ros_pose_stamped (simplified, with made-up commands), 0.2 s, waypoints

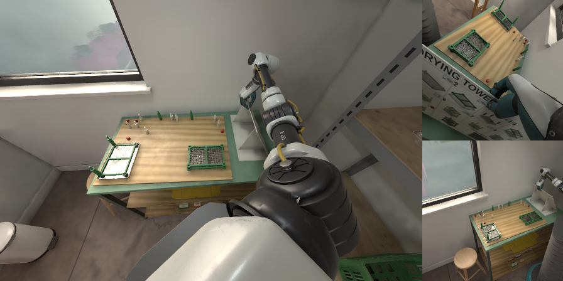R 407 -631 252, -15 -24 -96, 57 78 -28, 0, tips 14 41 123, 24 53 125, 6 52 125, -10 42 56, -22 42 51. Base. Head -40 52. Camera 49 -55 754, 48 -40 -78, -64 -77 0
pose: {position: {x: 0.4066, y: -0.6305, z: 0.2517}, orientation: {x: -0.305, y: -0.942, z: 0.136, w: 0.035}}
gripper: {position: 0.0000}
thumb: {thumb_x: 0.0139, thumb_y: 0.0408, thumb_z: 0.1233}
index: {index_x: 0.0244, index_y: 0.0530, index_z: 0.1245}
middle: {middle_x: 0.0064, middle_y: 0.0524, middle_z: 0.1251}
ring: {ring_x: -0.0098, ring_y: 0.0424, ring_z: 0.0558}
little: {little_x: -0.0220, little_y: 0.0420, little_z: 0.0507}
base: {forward: 0.0000, left: 0.0000, turn_left: 0.000}
head: {pan: -0.699, tilt: 0.899}

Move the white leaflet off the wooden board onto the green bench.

pose: {position: {x: 0.4065, y: -0.6308, z: 0.2516}, orientation: {x: -0.305, y: -0.942, z: 0.136, w: 0.035}}
thumb: {thumb_x: 0.0139, thumb_y: 0.0392, thumb_z: 0.1233}
index: {index_x: 0.0244, index_y: 0.0536, index_z: 0.1246}
middle: {middle_x: 0.0064, middle_y: 0.0529, middle_z: 0.1251}
ring: {ring_x: -0.0099, ring_y: 0.0427, ring_z: 0.0558}
little: {little_x: -0.0213, little_y: 0.0412, little_z: 0.0510}
base: {forward: 0.0000, left: 0.0001, turn_left: 0.000}
